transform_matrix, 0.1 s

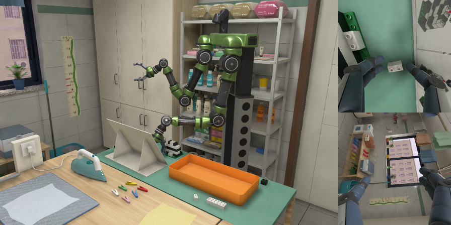R 609 -355 515, 97 -25 0, 0 0 100, 106, tips 0 -63 146, 12 61 147, -12 61 147. L 544 148 23, 0 0 -100, 94 33 0, 45, tips 0 32 146, 12 -31 147, -12 -31 147. Base. Camera 895 1832 840, -24 -93 -29, -97 25 0
right matrix: 0.245 -0.003 0.969 0.609 0.969 0.001 -0.245 -0.355 -0.001 1.000 0.003 0.515; gripper: 0.106; thumb: 0.000 -0.063 0.146; index: 0.012 0.061 0.147; middle: -0.012 0.061 0.147
left matrix: -0.331 0.944 0.001 0.544 0.944 0.331 0.004 0.148 0.003 0.002 -1.000 0.023; gripper: 0.045; thumb: 0.000 0.032 0.146; index: 0.012 -0.031 0.147; middle: -0.012 -0.031 0.147
base: 0.000 0.000 0.000

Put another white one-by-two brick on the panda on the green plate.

right matrix: 0.245 -0.003 0.969 0.608 0.969 0.002 -0.245 -0.355 -0.001 1.000 0.003 0.515
left matrix: -0.331 0.944 0.002 0.544 0.944 0.331 0.004 0.148 0.003 0.003 -1.000 0.023; gripper: 0.043; thumb: 0.000 0.027 0.146; middle: -0.012 -0.026 0.147
